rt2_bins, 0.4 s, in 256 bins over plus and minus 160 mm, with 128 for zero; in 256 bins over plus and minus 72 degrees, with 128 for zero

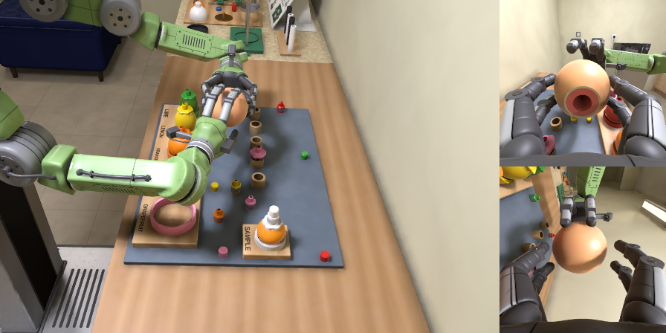R 524 -28 1061, 33 94 -1, 0 1 100, 98, tips 18 -58 147, 18 56 147, -18 54 147, -18 -56 147. L 525 9 1057, -3 -100 -1, -100 3 0, 75, tips 18 44 147, 18 -46 147, -18 -46 147, -18 44 147. Base. Camera 519 -843 1604, 6 76 -65, 100 -3 6

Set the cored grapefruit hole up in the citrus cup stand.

0 124 64 128 114 150 119 48 128 131 128 128 128 128 128 128 128 128 130 128 109 99 118 159 128 128 135 128 128 128 128 128 128 128 128 128 128 128 128 128 128 128
